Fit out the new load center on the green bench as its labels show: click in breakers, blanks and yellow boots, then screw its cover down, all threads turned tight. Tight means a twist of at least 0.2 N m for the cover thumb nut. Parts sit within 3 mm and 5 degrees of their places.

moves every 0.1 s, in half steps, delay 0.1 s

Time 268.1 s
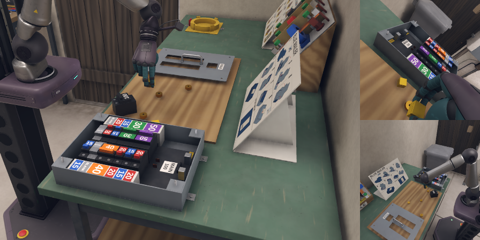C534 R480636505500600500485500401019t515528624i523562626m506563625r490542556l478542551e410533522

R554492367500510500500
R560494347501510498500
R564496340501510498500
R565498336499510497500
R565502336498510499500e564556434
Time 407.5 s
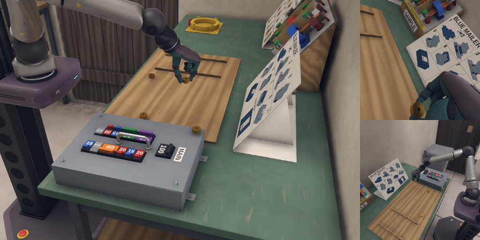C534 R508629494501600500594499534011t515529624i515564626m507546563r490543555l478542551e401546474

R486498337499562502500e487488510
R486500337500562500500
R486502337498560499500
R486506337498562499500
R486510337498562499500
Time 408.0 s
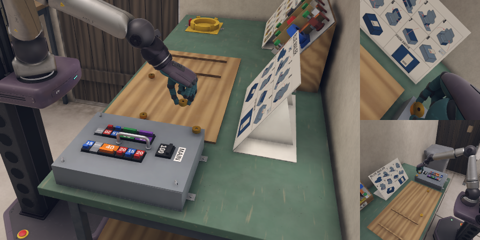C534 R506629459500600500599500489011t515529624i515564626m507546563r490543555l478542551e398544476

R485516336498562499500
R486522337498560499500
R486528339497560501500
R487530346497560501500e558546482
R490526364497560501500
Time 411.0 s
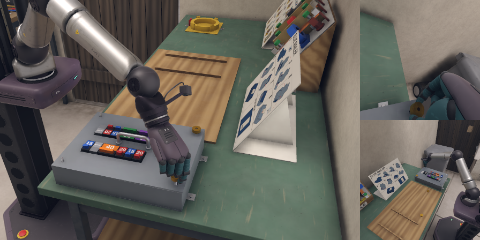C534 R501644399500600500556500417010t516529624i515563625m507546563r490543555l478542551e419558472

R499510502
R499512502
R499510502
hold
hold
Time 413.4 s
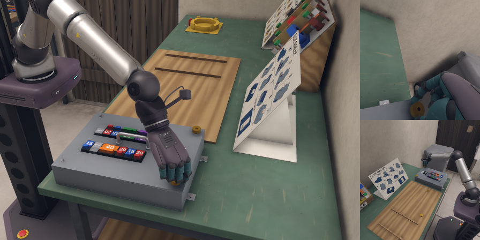C534 R501647399500600501556500417006t506531625i526559626m507545569r490541561l478541555e420559471

hold
Rt513519494i496483494
Rt510520493i499482494
Rt504500499i497500500m500500501
Rt502497499i498502500
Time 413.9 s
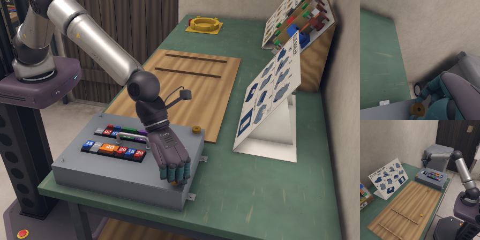C534 R501647399500600501556500417010t515530625i516564626m507545569r490541562l478541556e420559471

Rt501495500i499504500
Rt499496500i501503500
Rt492498500i506501499
Rt486503500i512497500
Rt484507500i514493500
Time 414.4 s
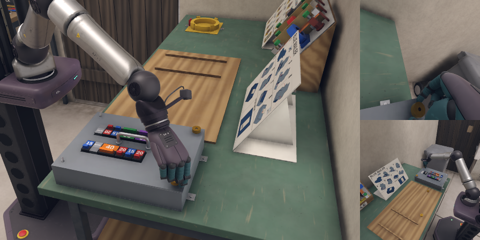C534 R501647399500600501556501417017t514525624i517568626m507545570r490541562l478541556e420559472

Rt491509500i510492500
Rt501511499i501489498
Rt510515498i494485496
Rt513517497i491483494
Rt515512499i493488496
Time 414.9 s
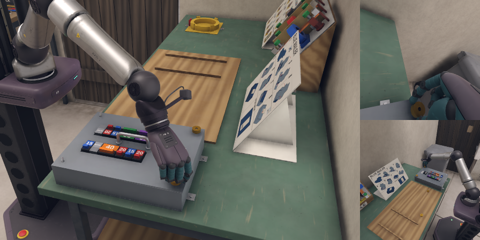C534 R501647399500600501556501417003t502534624i529557625m507545570r490541562l478541556e420559472

Rt515512498i494488495
Rt515513497i494488495
Rt514515495i494487493
Rt513516494i494486493
Rt512518493i495485493
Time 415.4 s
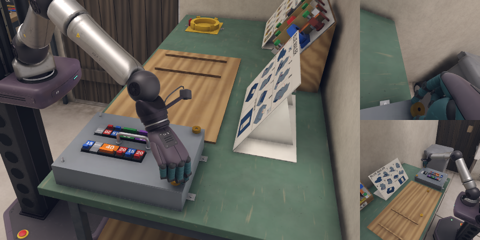C534 R501647399500600501556500417007t508530625i524560626m507545570r490541562l478541556e420559472

hold
Rt509520493i497483494
hold
Rt501498500i497502500
Rt499495500i498504500
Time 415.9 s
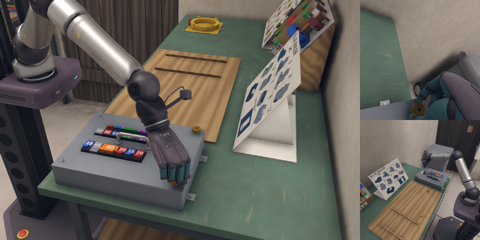C534 R501647399500600501556500417009t518530625i516563626m507545570r490541562l478541556e420559471

Rt498494500i499504500
Rt493496500i503502500
Rt487501500i510499500
Rt484506500i514495500
Rt487508500i513493500
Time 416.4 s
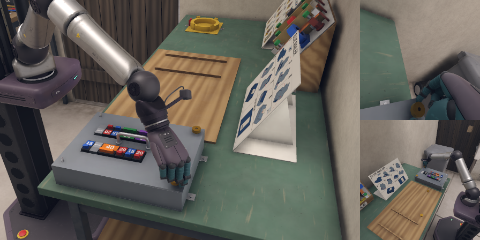C534 R501647399500600501556501417017t511525625i519567626m507545570r490541562l478541556e420559472

Rt496510500i504491499
Rt507514499i496487497
Rt513517497i491483494
Rt516512498i493488496
R500498500
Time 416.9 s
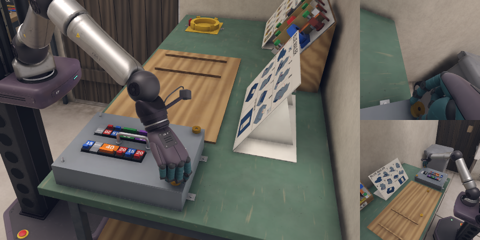C534 R501647399500600501556501417003t502534625i528557625m507545570r490541562l478541556e420559472

Rt515513497i495488495
Rt514515496i495487494
Rt513516494i495487493
Rt512518493i494486493
Rt511519493
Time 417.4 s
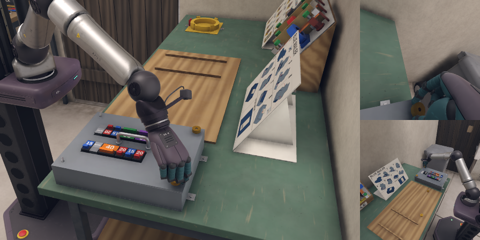C534 R501647399500600501556501417007t510530626i524559625m507545570r490541562l478541556e420560472

Ri496484494
hold
Rt500499499i498502500
Rt498496499i499504500
Rt498494500i499505500
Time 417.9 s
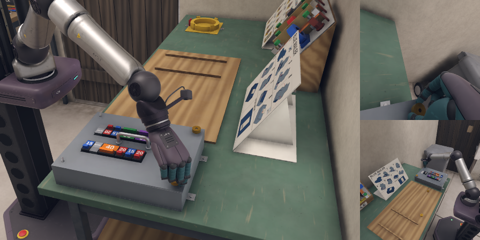C534 R502647399500600501556500417009t520530625i515563625m507545570r490541562l478541556e420560471

Rt495496500i501503500
Rt490499500i508501500
Rt485503500i513497500
Rt485507500i514493500
Rt492508500i508492500
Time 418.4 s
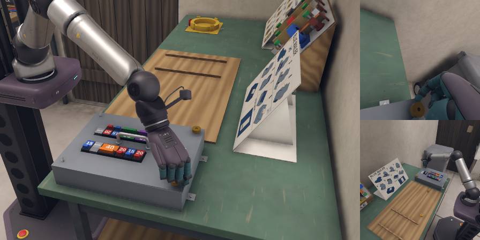C534 R501647399500600501556500417015t508526624i523567626m507545570r490541562l478541556e420560471

Rt502512499i499488498
Rt511516498i492484495
Rt513518497i491483494
Rt516512499i494488496
Rt516512498i494489495
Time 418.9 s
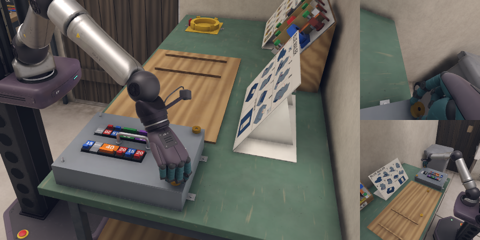C534 R501647399500600501556501417002t501534624i527556625m507545570r490541562l478541556e420560471

Rt516514496i494488494
Rt515516495
Rt514517494i495486493
Ri495485493
Rt512519493i495484493
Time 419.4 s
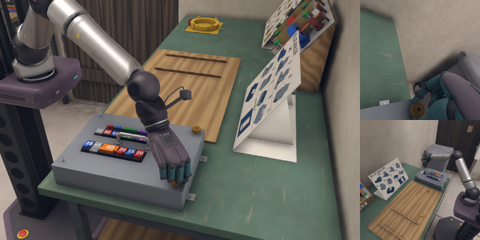C534 R501647399500600501556501417009t509530625i523561626m507545570r490541562l478541556e420560471

Rt510520493i497483494
hold
Rt502498499i499502500
Rt500495500i499505500
Rt499495500
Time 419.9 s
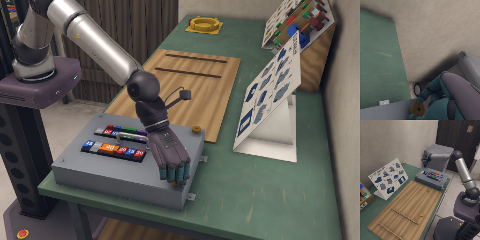C534 R501647399500600501556500417011t517529625i515564626m507545570r490541562l478541556e420560471

Rt493498500i505502500
Rt487502500i512498500
Rt484506500i515494500
Rt489508500i511492500
Rt498510500i502490499
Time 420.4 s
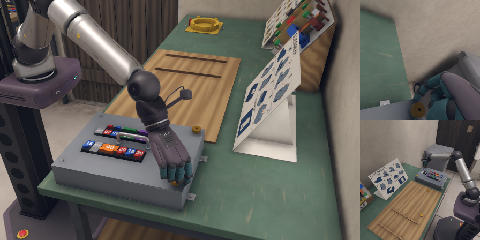C534 R501647399500600501556500417014t505527625i526566626m507545570r490541562l478541556e420560472

Rt508515498i494486496
Rt513517497i491483494
Rt515512498i493488495
Rt515512498
Rt515513497
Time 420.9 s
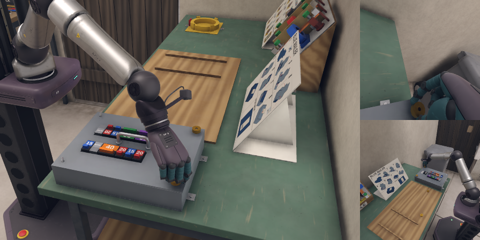C534 R501647399500600501556501417003t502534625i527558625m507545570r490541562l478541556e420560472

Rt515515496i495487494
Rt514516495i494486494
Rt514517494i494485493
Rt513518493
Rt512520493i498482493
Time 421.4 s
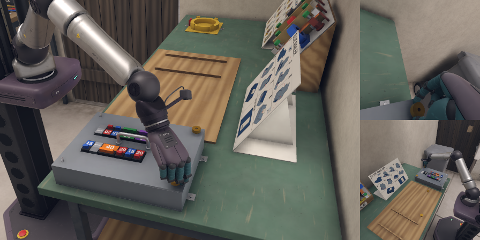C534 R501647399500600501556500417009t509530625i521562626m507545570r490541562l478541556e420560471

Ri499482494
Rt502499500i496501500
Rt500496500i497504500
Rt499495500i498504500
Rt496497499i503502499
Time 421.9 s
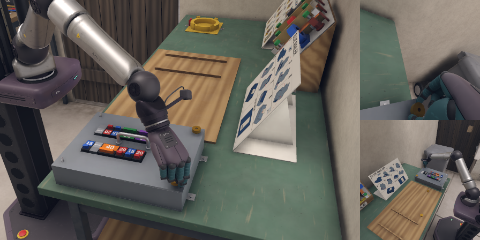C534 R501647399500600501556500417013t517528625i515566626m507545570r490541562l478541556e420560471

Rt489500500i509499500
Rt484505500i514496500
Rt485507500i513493500
Rt494509499i506492499
Rt505513499i497488498
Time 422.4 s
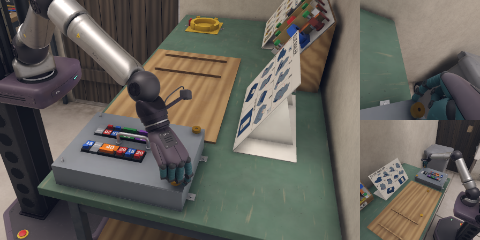C534 R501647399500600501556501417011t501529625i528564626m507545570r490541562l478541556e420560471

Rt512516498i492484495
Rt516513499
Rt515512498
Rt515513497i494488495
Rt514514496
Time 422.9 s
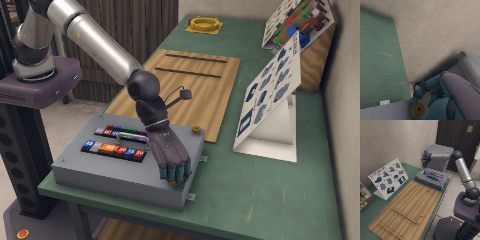C534 R501647399500600501556501417004t504532625i527557625m507545570r490541562l478541556e420560472

Rt514516495i494487494
Rt513517494i494486494
Rt512519493
Rt511519493i496484493
Rt508520493
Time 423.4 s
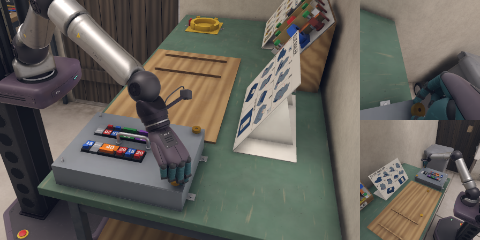C534 R501647399500600501556500417009t513530625i520561626m507545570r490541562l478541556e420560472

Rt501500500i497501500
Rt499497500i499503500
Rt498494500i499505500
R497500501t496496499i500504499
Rt491498500i506501500
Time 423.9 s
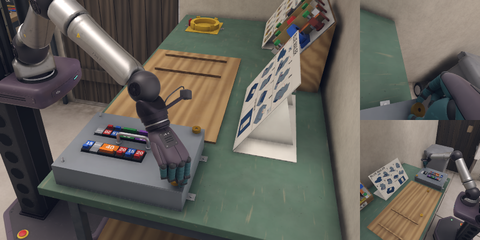C534 R501647399500600501556500417014t518527625i515566626m507545570r490541562l478541556e420559472

Rt486503500i512497500
Rt485507500i515493500
Rt490508500i509492500
Rt500511499i500490498
Rt510515498i493485496
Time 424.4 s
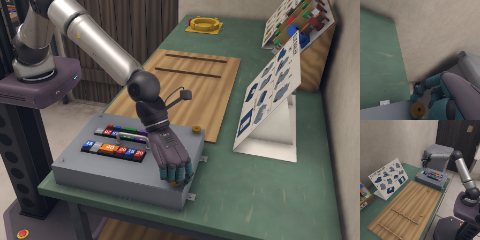C534 R501647399500600501556501417009t500530625i531562626m507545570r490541562l478541556e420560471

Rt514518497i492483494
Rt516512498i494488496
hold
Rt515514497i494489495
Rt513515495i494488494
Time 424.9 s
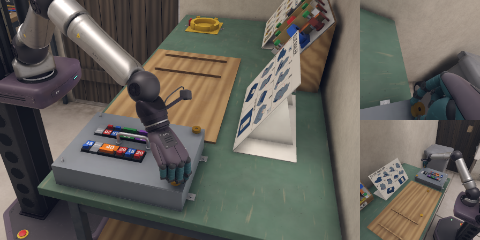C534 R501647399500600501556501417005t506531625i527557625m507545570r490541562l478541556e420560472

Rt513517494i494487493
Ri494486494
Rt511519493i495486494
hold
hold
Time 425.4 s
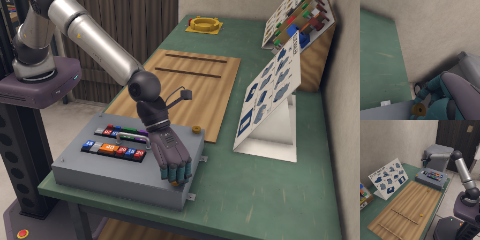C534 R502647399500600501556500417008t515530625i519561625m507545570r490541562l478541556e420560472

Rt499498499i497503500
Rt498494500i498506500
Rt497494500
Rt493496500i503503500
Rt487500500i510499500
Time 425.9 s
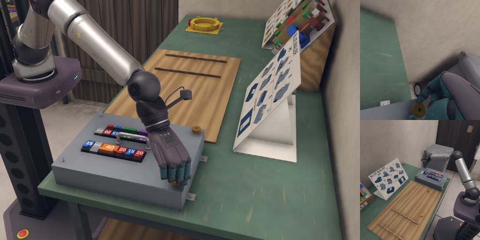C534 R501647399500600501556500417015t518526624i515567625m507545570r490541562l478541556e420560471

Rt484505500i514495500
Rt487507500i513493500
Rt496510500i504491499
Rt507514499i496487497
Rt513518497i491483494
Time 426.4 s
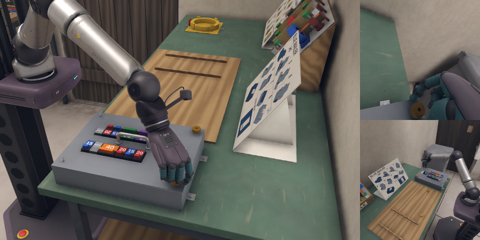C534 R501647399500600501556501417007t500531625i531561625m507545570r490541562l478541556e420560471

Rt516513498i493488496
hold
Rt515513497
Rt514515496i495488495
Rt513516495i494487494
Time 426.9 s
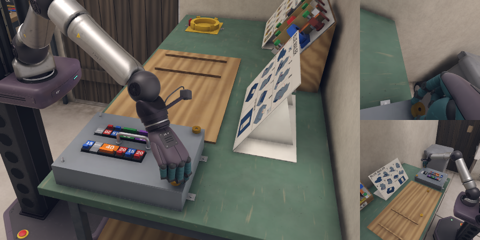C534 R501647399500600501556501417006t506531625i526558625m507545570r490541562l478541556e420560472

Rt512518494
Rt511519493i496485493
Ri497484494
hold
Rt500499499i497502500
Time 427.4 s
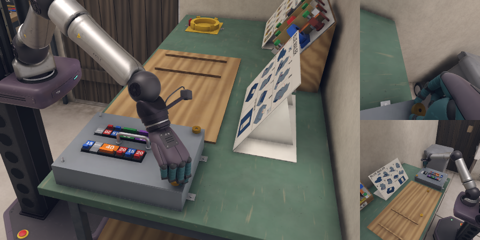C534 R502647399500600501556500417008t517530625i518562626m507545570r490541562l478541556e420560471

Rt498495500i499504500
Rt498494500i499506500
Rt495496500i501504500
Rt490499500i508501500
Rt484503500i513496500
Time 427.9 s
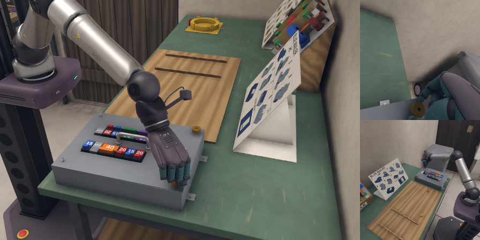C534 R501647399500600501556500417016t517525625i515568626m507545570r490541562l478541556e420560471

Rt485507500i514493500
Rt492509499i508492499
Rt503512499i499489498
Rt511516498i492484495
Rt514518497i492483494
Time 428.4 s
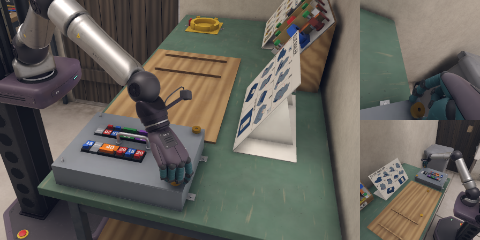C534 R501647399500600501556501417005t500532624i530559625m507545570r490541562l478541556e420560471

Rt515512499i494488496
Rt516512498i494489495
Rt516513497
Rt515515495i493487494
Rt514517494
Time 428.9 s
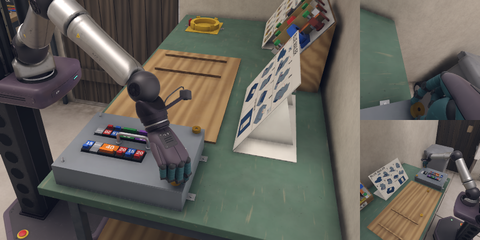C534 R501647399500600501556501417006t505531625i526558625m507545570r490541562l478541556e420560471

Rt513519493i494485493
Rt512520493
Ri498483494
hold
Rt501499499i499502500
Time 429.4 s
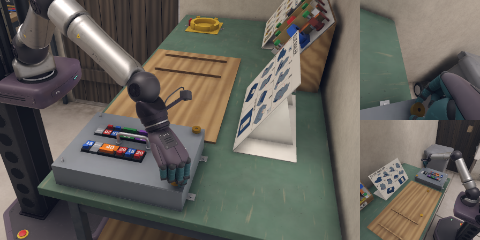C534 R501647399500600501556500417010t516529625i516563626m507545570r490541562l478541556e420560471

Rt500495500i499505500
Rt499495500i500504500
Rt493498500i505502500
Rt487502500i512498500
Rt484506500i515494500
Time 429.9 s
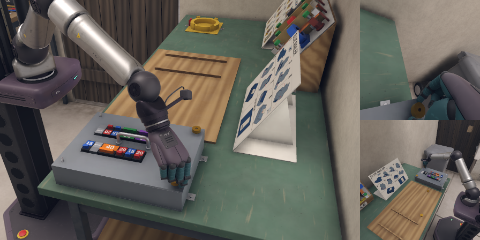C534 R501647399500600501556500417017t515525625i516568626m507545570r490541562l478541556e420560472

Rt489508500i511493500
Rt498510499i502490498
Rt508515498i494486496
Rt513517497i491483494
Rt515512499i493488496
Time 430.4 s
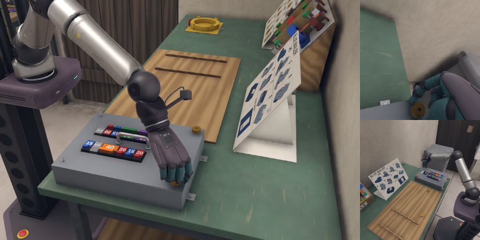C534 R501647399500600501556501417003t501533624i529557625m507545570r490541562l478541556e420560471

Rt515512498
Rt515513497i495488495
Rt515515496i495487494
Rt514516494i494486493
Rt514518494i494485493
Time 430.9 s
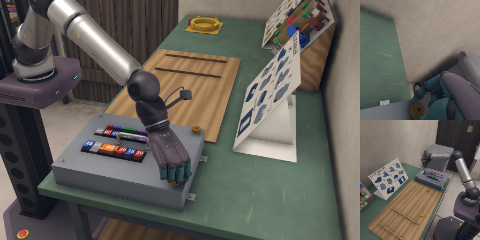C534 R501647399500600501556500417007t506531625i525560626m507545570r490541562l478541556e420560471

Rt513519493
Ri498482494
Rt508520493
Rt501499499i497501500
Rt500496500i498504500
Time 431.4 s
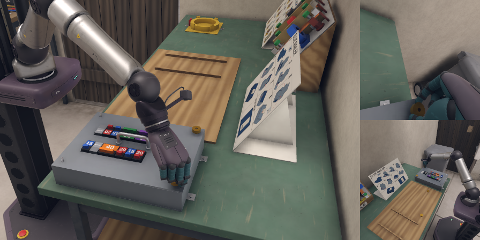C534 R501647399500600501556500417010t518530625i517563626m507545570r490541562l478541556e420560471

Rt499495500i498504500
Rt495497500i502503500
Rt489500500i509500500
Rt484504500i514496500
Rt485507500i513493500
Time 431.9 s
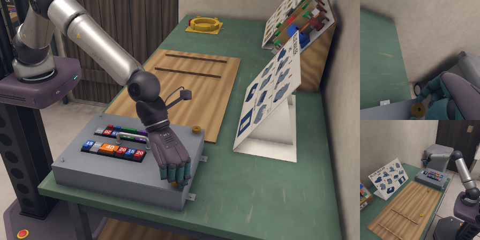C534 R501647399500600501556501417016t513525625i518568626m507545570r490541562l478541556e420560471

Rt494509500i506491499
Rt505513499i497487497
Rt513517497i492483494
Rt516513498
Rt515512498i494489496
